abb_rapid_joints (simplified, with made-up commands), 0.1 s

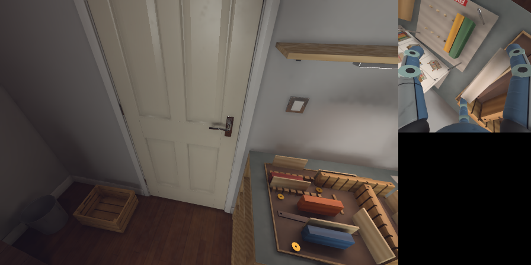R joints 46 56 44 -13 58 -134, 481 -589 1044, 4 -42 -91, -7 91 -42, 142, tips 0 -88 144, 79 42 143, -78 41 143. Torso joints 307. Base. Camera 55 231 1573, 78 18 -60, 22 -97 0
MoveAbsJ [45.8,55.6,43.6,-13.5,58.5,-134.2], v10, fine, tool0;
g_MoveTo 142.1;
Set_thumb [0.0,-87.5,144.0];
Set_index [78.6,41.8,143.2];
Set_middle [-78.3,41.4,143.5];
Set_torso [306.7];
Set_base [0.0,0.0,0.0];

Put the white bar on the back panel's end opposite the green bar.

MoveAbsJ [45.9,55.8,43.3,-13.4,58.6,-134.2], v80, fine, tool0;
Set_thumb [0.0,-88.4,143.5];
Set_index [65.8,40.2,148.0];
Set_middle [-65.6,40.0,148.2];
Set_base [0.0,-13.8,0.0];
